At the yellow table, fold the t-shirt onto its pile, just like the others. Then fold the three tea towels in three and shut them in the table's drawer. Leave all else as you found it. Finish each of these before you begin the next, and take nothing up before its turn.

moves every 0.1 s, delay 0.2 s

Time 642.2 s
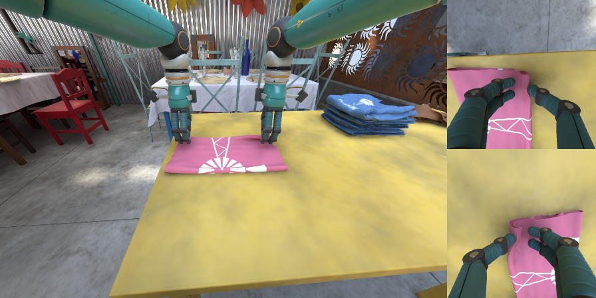C535 R532556349500600495497495400020t500481645i512518646m488518646e566476289 L470556352500600495503505600021t500519645i512482646m488482646e440479289 E500535

R500501510506500500500 L500501510506500500500
R500501513505500500500 L501501512505500500500e504498500
R500501514505500499500 L501501514506500500500e507499500
R501500514506500499500 L501500514506500499500e506500499
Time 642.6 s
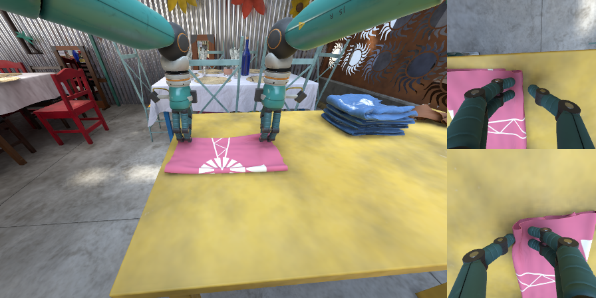C535 R532557354500600503497503400020t500481645i512518646m488518646e566476289 L470557357500600504502496600021t500519645i512482646m488482646e440479289 E500535

R500496513507500500500 L500497513506500499500e502499499
R500495510506500500500 L500495511506500500500
R501491506504500500500 L500491507504500500500
R500487502 L499486503502500500500
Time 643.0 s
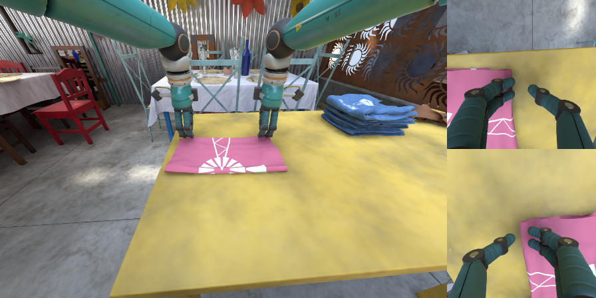C535 R532556359500599512497512401020t500481645i512518646m488518646e565475289 L471556362500599512502488599021t500519645i512482646m488482646e441478289 E500535

R500486500501500500500 L499486499501500500500
R500486498 L499486497
R501485497 L499486497
R501485496 L499486497
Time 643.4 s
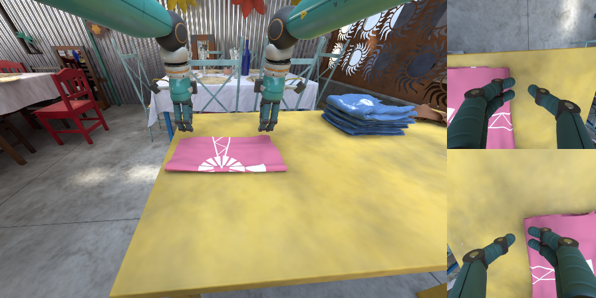C535 R532549359501599514497514401020t500481645i512518646m488518646e568471289 L470549362500599514503486599021t500519645i512482646m488482646e437474290 E500535

R501487495 L499487495
R502488494 L498487494
R501488492499500500500 L498488493499500500500
R502489491 L497489491
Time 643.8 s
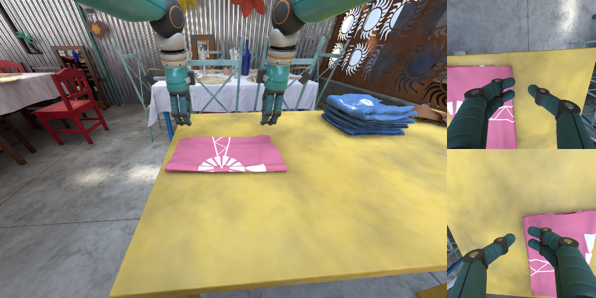C535 R533544357501599514497514401020t500481645i512518646m488518646e572467289 L470544360500599514502486599021t500519645i512482646m488482646e432469290 E500535

R503490490499500500500 L497491490499500500500
R503491489499500500500 L497492489498500500500
R503492488 L497492489e489488498
R503493488498500500500 L496493489
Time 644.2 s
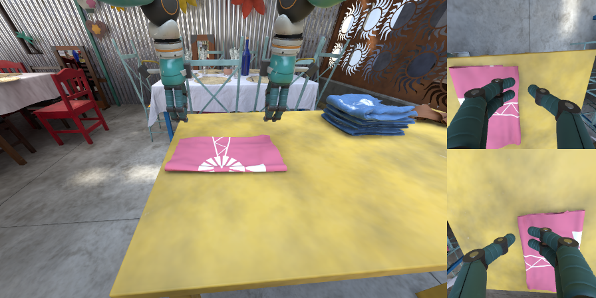C535 R534539352501599513497513401020t500481645i512518646m488518646e577462288 L468540355500599512503488599021t500519645i512482646m488482646e427466289 E500535

R504494488 L496494488499500500500
R503495487e510490496 L496494487
R503495487 L496495487499500500500
R503495487499500500500 L496496487
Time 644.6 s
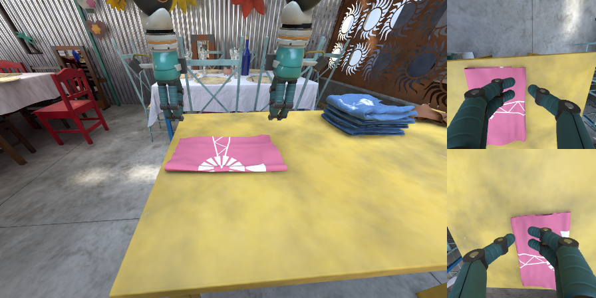C535 R535537346501599511497511401020t500481645i512518646m488518646e582459286 L467537350500599511503489599021t500519645i512482646m488482646e421461288 E500535

R504498486 L496498487499500500500
R504498486499500500500 L497498487499500500500
R504497487 L496497487499500500500
R504498487499500500500 L496498487499500500500
